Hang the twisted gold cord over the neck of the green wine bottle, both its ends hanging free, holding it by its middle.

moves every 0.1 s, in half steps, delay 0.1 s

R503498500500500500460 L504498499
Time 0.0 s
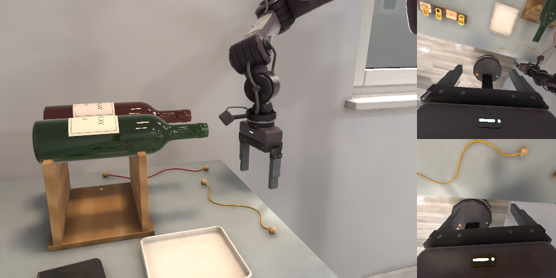C517 R527579443500600500456500590110e545483510 L536485367500600500456500590110e610405346

R499494493500506500460
R492490483500514500460
R479482464500520500500
R467472446501526501460
R459470434501530501460
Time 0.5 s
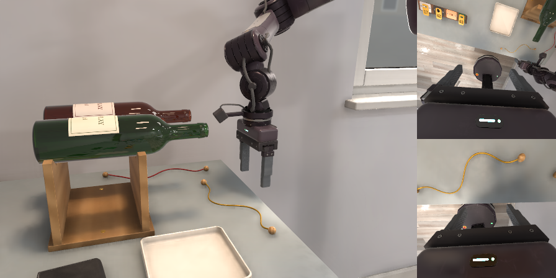C517 R524576437500600500467500594085e544484506 L537485367500600500456500590110e609405346

R456474431500532500463
R466488444500528500500
R478502466500522500500
R490506484500514503500
R499502496500506503500
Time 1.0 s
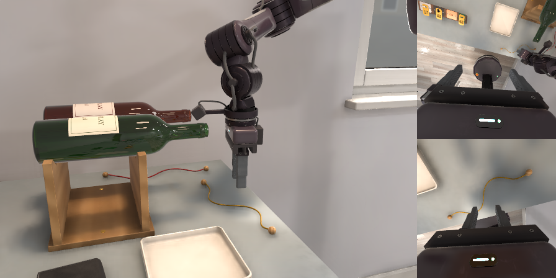C517 R514573423501600500492500600040e541484489 L536485366500600500456500590110e610405346

hold
L503500500
hold
hold
hold
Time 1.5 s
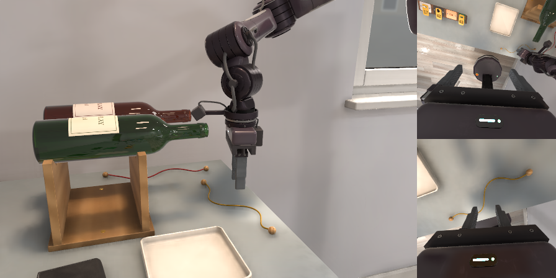C517 R514574423500600500493500600040e541485489 L536485367500600500456500590110e609405346

R503496500
hold
hold
hold
R501506499
R497516497
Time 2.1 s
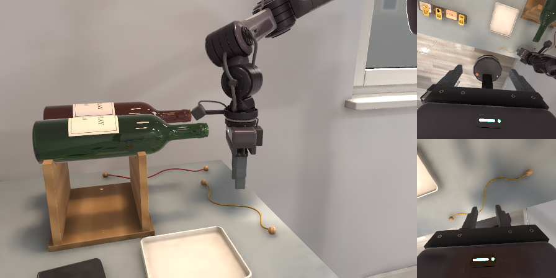C517 R514574423500600500493500600040e541485489 L537485367500600500456500590110e609405346

R494530497
R494540494
R497540494
R499534499
R500524500
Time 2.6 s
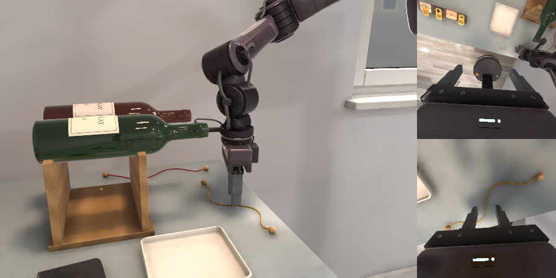C517 R512583422500600501493499600040e542488484 L536485367500600500456500590110e609405346

R503514500
R504506499
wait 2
R503500500
R503500500500500500460
hold
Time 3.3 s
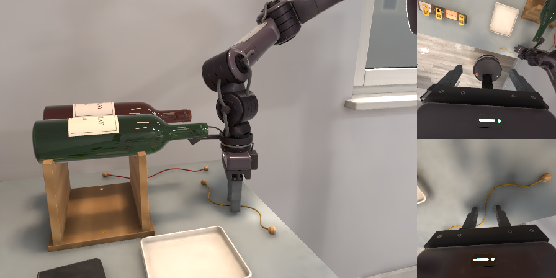C517 R512586422500600500493500600040e543489483 L537485367500600500456500590110e609405346

hold
hold
hold
hold
hold
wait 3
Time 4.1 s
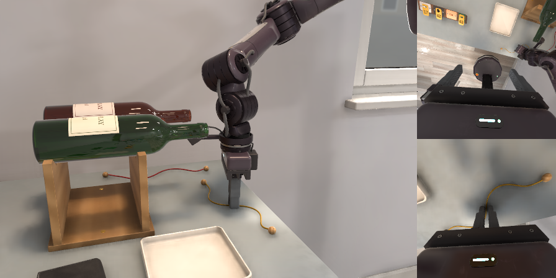C517 R512586421500600500493500600002e543489483 L537485367500600500456500590110e609405346

hold
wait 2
R503496503500498500500
R503488503500494500500
R503476500500490500500
R503468497500484500500
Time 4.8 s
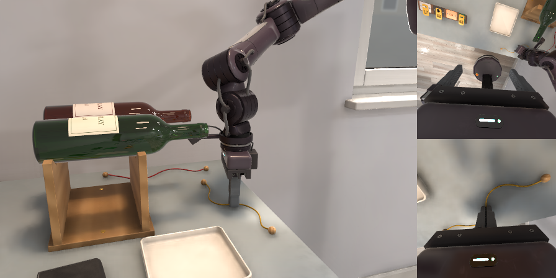C517 R512586422500600500491500600001e543489484 L536485367500600500456500590110e609405346

R504458499500478500500e487476498
R506450497500474500500
R507446496500468500500
R507446496500466500500e480458500
R506444494500464500500e476444495
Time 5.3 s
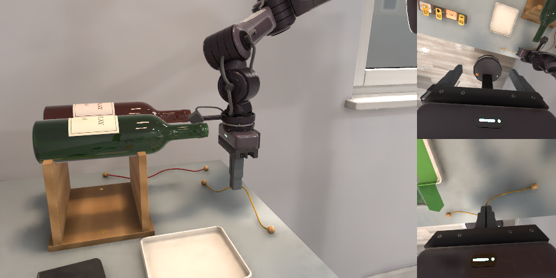C517 R513574421500600500469500595001e540483486 L536485367500600500456500590110e609405346

R509446494500464500500e479444493
R509450494500464500500e482444490
R507456496500464500500e485446487
R506460497500464500500e489454488
R507464499501464499500e493462490
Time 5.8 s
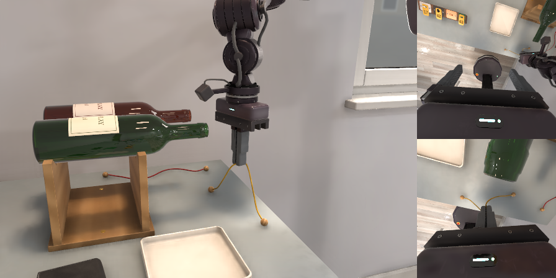C517 R514560420500600500438500578001e534467487 L536485367500600500456500590110e609405346

R507470499501464499500e495468489
R504476499500464500500
R504480499500464500500
R504484499500464500500
R504486499500464500500
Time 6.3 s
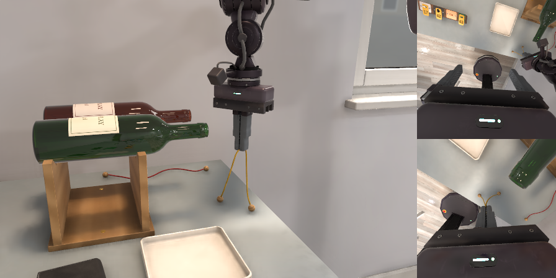C517 R515553419500600500415500552001e533459486 L536485367500600500456500590110e609405346

R503488500501464501500
R503488500501464501500
R504486499500464500500e499486493
R504482499500466500500e499468490
R504478499500466500500e497466489
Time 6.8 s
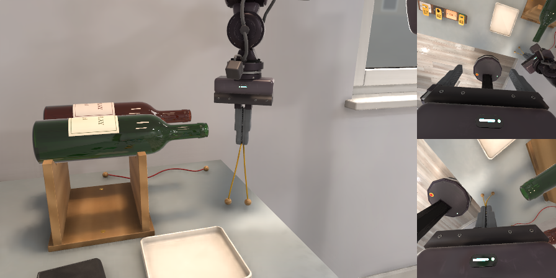C517 R515549419500600500402500519001e533455486 L536485367500600500456500590110e609405346

R504474499500464500500e499472493
R504470499500464500500e500470494
R501462499500468500500e502460493
R504460499500472500500e503462494
R504462501500476500500
